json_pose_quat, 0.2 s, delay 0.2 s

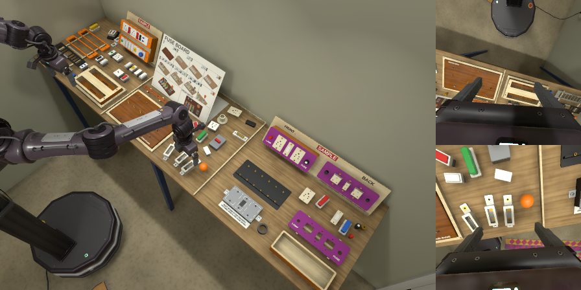R 482 -606 127, 0 0 -100, -31 -95 0, 110. L 443 -19 330, 0 0 -100, 0 100 0, 110. Base. Camera -35 -1055 1270, 46 26 -85, 50 -87 0
{"right": {"position": [0.482, -0.606, 0.127], "rotation": [0.002, -0.988, 0.157, 0.001], "gripper": 0.110}, "left": {"position": [0.443, -0.019, 0.330], "rotation": [0.001, 0.000, -1.000, -0.001], "gripper": 0.110}, "base": [0.000, 0.000, 0.000]}

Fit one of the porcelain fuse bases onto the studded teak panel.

{"right": {"position": [0.482, -0.606, 0.067], "rotation": [-0.001, -0.988, 0.157, 0.000], "gripper": 0.056}, "left": {"position": [0.444, -0.020, 0.330]}}
